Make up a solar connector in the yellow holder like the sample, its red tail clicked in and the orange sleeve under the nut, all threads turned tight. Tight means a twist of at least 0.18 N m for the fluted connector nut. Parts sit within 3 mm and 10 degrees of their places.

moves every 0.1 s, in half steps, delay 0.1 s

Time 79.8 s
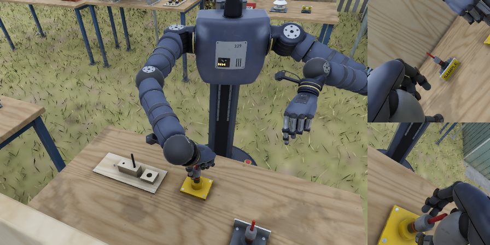C539 R503654379501600500553500585032t515523625i524570625m506570625r490540566l479539559e467600428 L574630388495593464564531570028t515483625i515424625m506457574r490460566l479461559e662621449

Rt500503500i500499500m501498500
R502500501499502502500t500506500i500495500m501495500
R502500501500504500500m500495500
R498500499500504500500t500505500i500495500m500495500
R498500499500506500500i499499500m500499500
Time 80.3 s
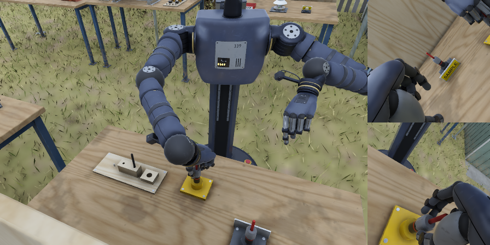C539 R502654379500600500553500585024t515528625i524567625m507567625r490540566l479539559e467600428 L574630388495593464564531570028t515483625i515424625m506457574r490460566l479461559e662621449

R500500500498540499500t501514495i499494498m500493497r500500498l500501499e453498511
R500502500498586499500t502519493i498492497m499491496r500500497l501500497
R496500501500612500500e378498551
R496498501501620498500t502520493i498491497m499490496r500500497l501500497
R500498500499616498500t503525490i498487496m500487494r500500497e394482566
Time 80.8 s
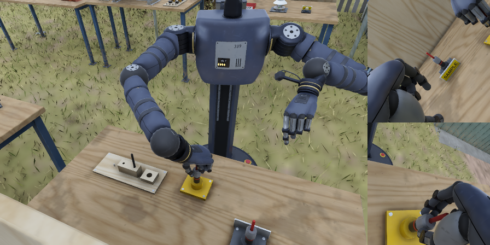C539 R502654379499600500583501555019t515531624i524564625m506565625r490540564l479539558e450599435 L574630388495593464564531570028t515483625i515424625m506457574r490460566l479461559e662621449

R500498500498608499500t503529488i498485495m500484493l500500498
R500498500499598498500t504531486i498483494m500484493r500500497l500500498e444456546
R501498498499582498500t503531487i498484495l500500498
R501498498498570499500t503529488i498486495m499485494r500501497l500501498
R500498500498566499500t502521493i498490497m499489496l500501498e496442513
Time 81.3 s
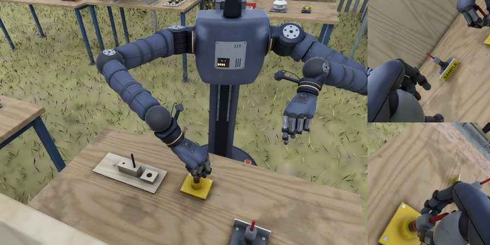C539 R502654379499600500589501455018t515532624i524564625m507565625r491540559l479539554e431591448 L574630389495593464564531570028t515483625i515424625m506457574r490460566l479461559e662621449

R500498500499564498500t501517494i499492498m499491497r499501498
R500500500501562498500t501516495i499493498m500492497r499501498l500501499e510456501
R500500500502560501500t501515496l500501499e505490497
R500500500500562500500t501514496r500501499e505518491
R498500499500570500500i499493498r500502499l500501499
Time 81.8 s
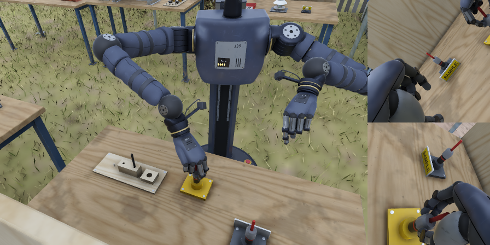C539 R502654379500600500550500413019t515531624i524564625m506565625r490542556l478541552e432580449 L574629388495593464564531570028t515483625i515424625m506457574r490460566l479461559e662621449

R499500498500580500500i499494498
R501500498500588500500
R501500498500602500500t501516495i498493498e562500452
R501500498500614500500t502519494i498492498m500490496
R501500498500620500500t502522492i498490497m500489495e592504444
